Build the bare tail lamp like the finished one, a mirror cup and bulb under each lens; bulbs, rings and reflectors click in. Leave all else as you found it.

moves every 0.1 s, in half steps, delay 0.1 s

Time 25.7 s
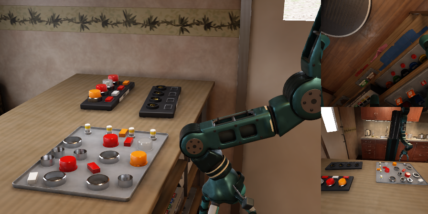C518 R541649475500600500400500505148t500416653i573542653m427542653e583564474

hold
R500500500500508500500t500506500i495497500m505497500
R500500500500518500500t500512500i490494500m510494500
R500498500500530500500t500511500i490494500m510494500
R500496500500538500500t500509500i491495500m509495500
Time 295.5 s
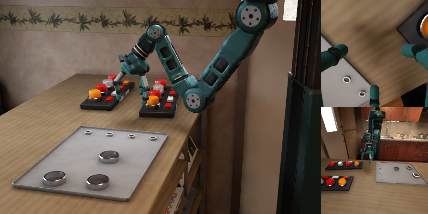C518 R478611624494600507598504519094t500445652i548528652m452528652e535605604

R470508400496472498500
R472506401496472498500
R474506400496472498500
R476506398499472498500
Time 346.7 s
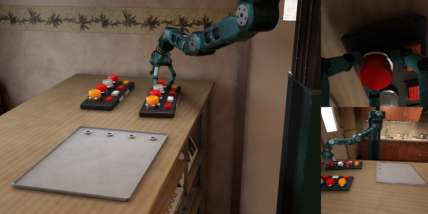C518 R502627725498600497563499423052t500469651i530517651m468518651e542567653

Rt500499500m499500500
R500500500t500499500i501500500m499500500
R500498500t500498500i501501500m499501500
R500490500t500493500i504502500m496502500
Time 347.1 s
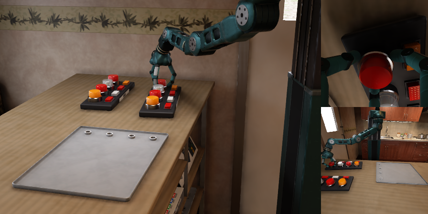C518 R502626725498600497563499423058t500465652i532519652m466520652e542567653

R500478500t500492500i505503500m495503500
R500460500t500495500i503502500m497502500
R500450500t500498500m500500501
R500464500
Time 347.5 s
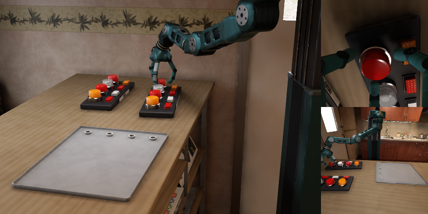C518 R502620725498600498563499423069t500458652i536521652m462522652e542567653

R499486498
Ri500500501
hold
R502500499t500497500i503502500m498501499
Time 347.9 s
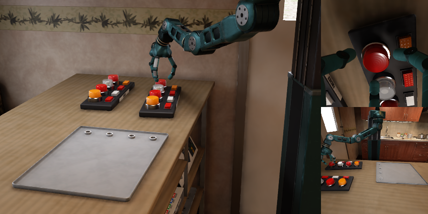C518 R502617725498600498563499423068t500458652i537521652m463521653e542566653

R502494499t500491500i507504500m493504499
R502488499t500486501i512507500m488507500
R503472493500498500500t500487500i512507500m488507500
R507456486502494499500
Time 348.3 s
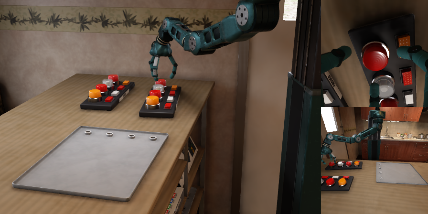C518 R502615725498600498563499423087t500448653i545526653m455526653e542566653

R512442478502492499500i504502500
R516432473502490499500
R514432471502490499500
R513440472501492497500
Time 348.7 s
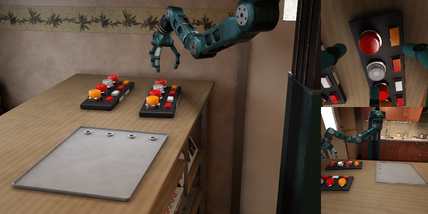C518 R504603720499600500568500427100t500442652i550529653m450529652e543570652

R510456479499494498500
R506472487499494498500
R504488495
hold
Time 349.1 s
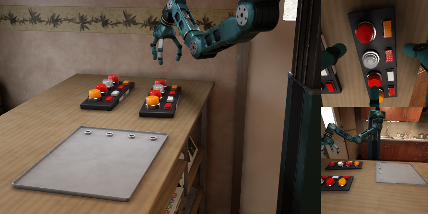C518 R506594716500600500571500430100t500442652i551529653m450529652e543570652

hold
hold
hold
hold
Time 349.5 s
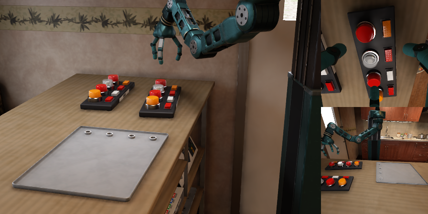C518 R506594716500600500571499430100t500442652i551529653m450529652e543569652

hold
hold
hold
hold
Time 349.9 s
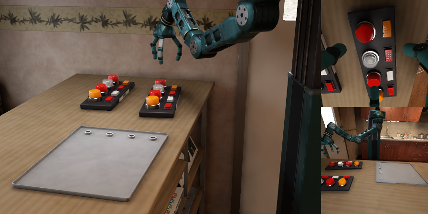C518 R506594716500600500571499430100t500442652i551529653m450529652e543569652

done
